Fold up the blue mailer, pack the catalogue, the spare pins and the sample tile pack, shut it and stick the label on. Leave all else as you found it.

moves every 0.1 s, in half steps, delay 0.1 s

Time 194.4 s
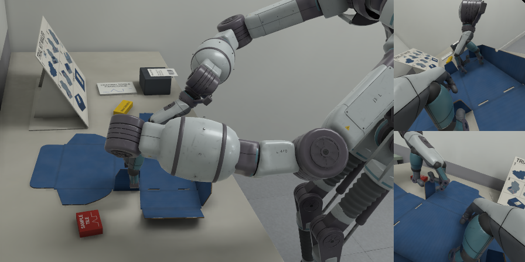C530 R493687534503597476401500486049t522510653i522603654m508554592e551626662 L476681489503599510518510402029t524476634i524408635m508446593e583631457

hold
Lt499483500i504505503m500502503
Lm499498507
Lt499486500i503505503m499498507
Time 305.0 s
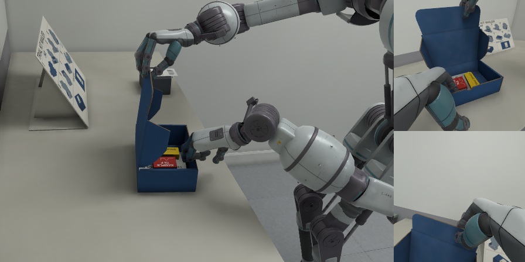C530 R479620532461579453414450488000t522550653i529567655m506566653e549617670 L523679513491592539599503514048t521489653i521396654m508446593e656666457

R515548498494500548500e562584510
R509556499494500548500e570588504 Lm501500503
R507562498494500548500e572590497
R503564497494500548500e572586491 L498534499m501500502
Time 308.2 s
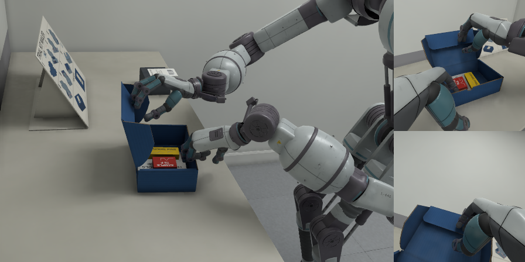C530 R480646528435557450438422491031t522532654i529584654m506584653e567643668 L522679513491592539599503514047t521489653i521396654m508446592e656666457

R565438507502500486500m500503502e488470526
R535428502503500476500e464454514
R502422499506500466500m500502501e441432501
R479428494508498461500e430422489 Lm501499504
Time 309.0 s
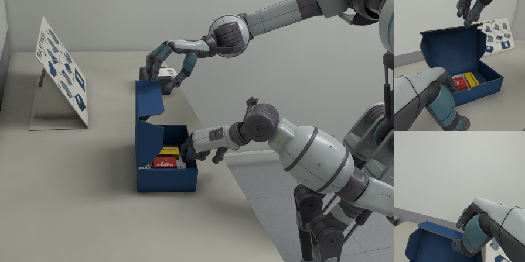C530 R489623529458577453416447488032t522532654i529584654m506587654e553624669 L522679513491592539599504514048t521489653i521396654m509446592e656666457

hold
hold
hold
R492504493508502494500t500496500i500503500m500503500 L502492501506504494500
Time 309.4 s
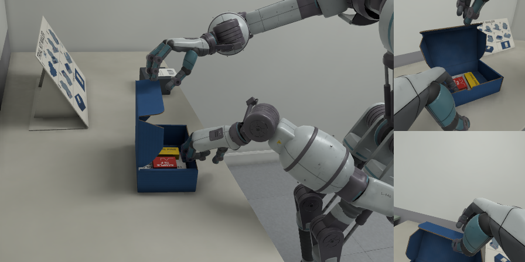C530 R489623529458577453416447488031t522532654i529584654m506584654e553624669 L522679513491592539599504514048t521489653i521396654m509446593e656666457

R487506488516504490500t500493500i500507500m500507500 L501456502503508497500
R484502485521506487500t500490500i500510500m500510500 L498450506495522511500m500500501
R487502488521508486500t500489500i500511500m500511500 L504472507483538522500m500500497
R491502489519508485500t500489500i500511500m500511500 L509496511477546528500
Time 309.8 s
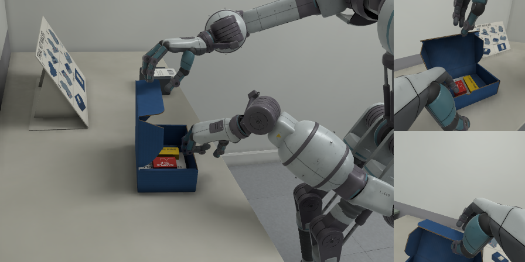C530 R486624527462584462412454486047t521525654i529592654m506592655e547619662 L522672513492593536600508503048t521489653i521396654m509446597e653661451

R489502488519506485500t500488500i500511500m500511500 L507500511476548530500m500500497
R487504488521506486500t500488500i500511500m500511500 L507506511476548530500
R485504487521506486500t500488500i500511500m500511500 L506506508476548530500
R487506488519506487500 L506506508476548532500
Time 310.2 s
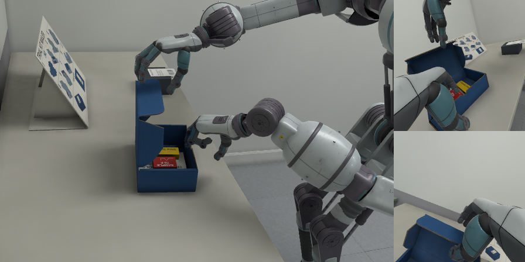C530 R484624525469592476408465485075t521510654i530605655m506606655e541613653 L524671515482595523591525468048t521489653i521396654m509446593e654653440

R487506488519506487500 L506506508476548532500
R489506488519508485500e477470453 L508508509476548530500
R489506488518506482500e477468453 L508508507476548530500
R492510491516504482500 L508508507476548530500
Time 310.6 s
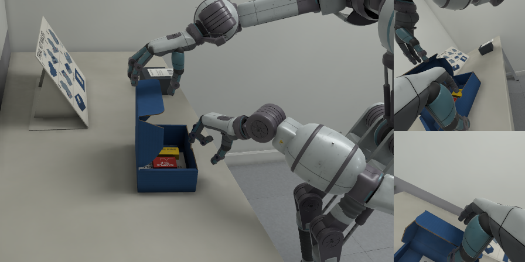C530 R482625524478597490404477485086t521504654i530611655m506611655e536607644 L524672517467593515568534435048t521489653i521396654m509446593e653642429

R494514494515504479500 L508508507476548530500
R495512494511502478500 L506508508476548530500
R497514497507502477500 L506514506476548530500
R500518500505500476500 L507542504480540525500e487478488
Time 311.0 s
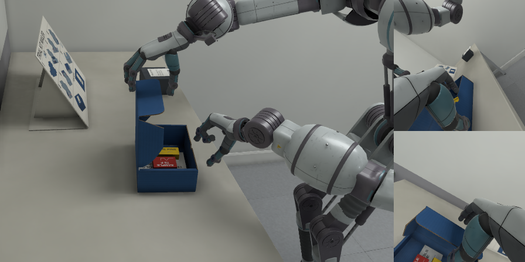C530 R482627523493600499401493486087t521504654i530611655m506611655e534605637 L525673518452587512535531412048t521489653i521396654m509446593e648631421

R502518501505500476500 L501564502486530519500
R502518501503500476500 L487562500493518510500
R506520500503500476500 L470540497
R522518504504500474500 L476518497
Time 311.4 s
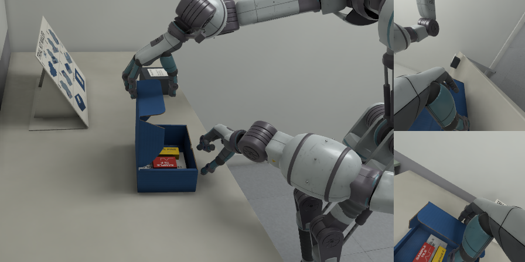C530 R483631523510600501402510486087t521504654i530611655m506611655e534605633 L523683518444582514514526404048t521489653i521396654m509446593e646633423

R540520506504500474500 L490508499
R550528507503500478500
R550536507502500486500e508522507
R544546507e510526514
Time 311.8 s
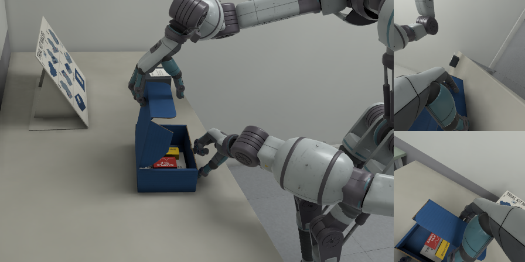C530 R490635524524597503404524486087t521504654i530612654m506612654e535608632 L521685518444582514514526404048t521489653i521396654m509446593e645633424

R536552505500500500500e514530517
R530558505500500508500
R524560505499500518500
R518562503496500526500i500498500
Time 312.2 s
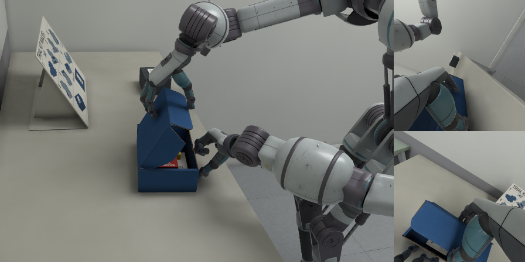C530 R497644525524597504404524486088t521504654i530612654m506612654e538613636 L521685518445582514514526404048t522489653i522396654m509446593e645633423

R514558502496500528500t500504500i500496500m500498500
R508540502497500518500t500506500
hold
hold
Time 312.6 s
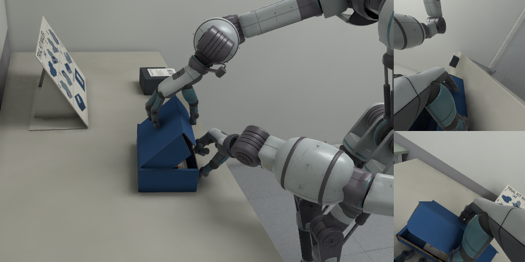C530 R500654525507600501401507486085t521505654i530610654m506611654e542620641 L521685518444582514514526404048t521489653i522396654m509446593e645634423

R498506499i500498501
Rt500501500i500499501
Rt500499500i500500501
Rt500498500i500501500m500501500
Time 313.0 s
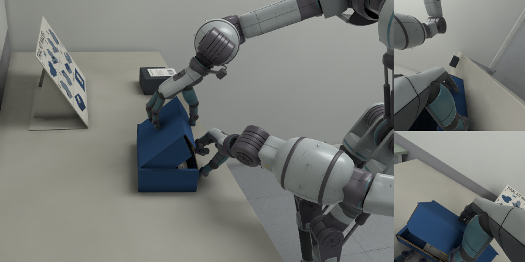C530 R500654525506600501401506486083t521507653i529609655m506611654e542620641 L521685518444582514514526404048t521489653i522395654m509446593e645634423

L498502499
Rt500498500
Li499500500
hold
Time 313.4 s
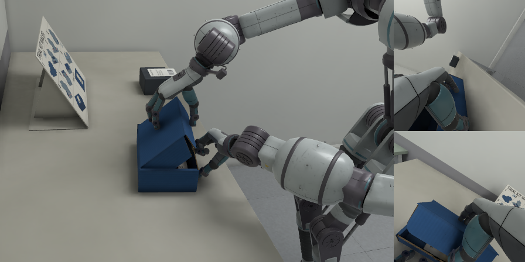C530 R500654525507600501401507486086t521504653i529611655m506611654e542620641 L521685518444582514514526404048t522489653i522395654m509446593e645634423

Rt500501500
Rt500503500
Ri500498500m500499500
L513496483
Rt500501500i500499500 L539486455500498500500
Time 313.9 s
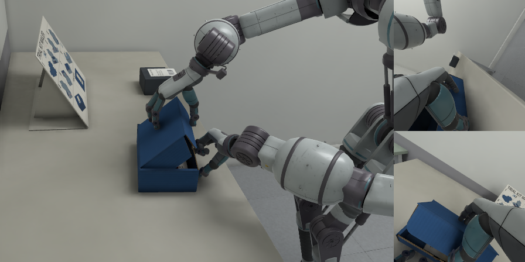C530 R500655525507600501401507486085t521505653i529610655m506611654e542620641 L522685517444582514514526404048t521489653i521395654m509446593e646633423

L553474435504488493500
Rt501500500i500501500 L544464432511472485500
Rt500499500m500501500 L523462444517460478500i501500500
L503466457518454474500
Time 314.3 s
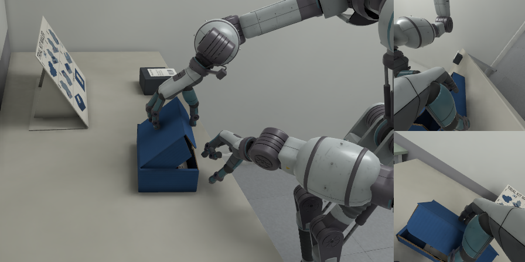C530 R500654525507600501401507486087t521504653i529611654m506612654e542620641 L530678504450586511532530410048t521489653i521395654m509446593e657620414

L493468467521452473500
L490468470521452473500
Rt500501500m500499500 L490468470518452474500
Rt500503500i501499500 L489468467518452474500
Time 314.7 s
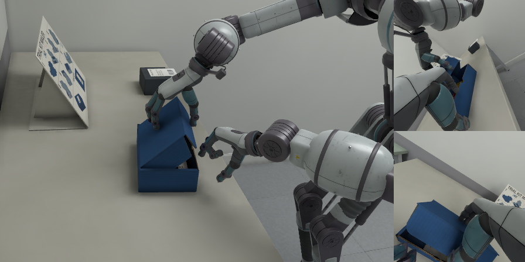C530 R500655525507600501401507486088t521503653i529611654m506612654e542620641 L529672498464593509565532431048t521489653i522395654m509446593e661622415

Ri501498500 L489468467518450474500e515546527
Rm500498500 L489468467518450474500e508546530
Rt500501500 L491468468518452474500e498542527
Rt500499500i500500501m500499500 L489468467518452474500i499499500e489534524
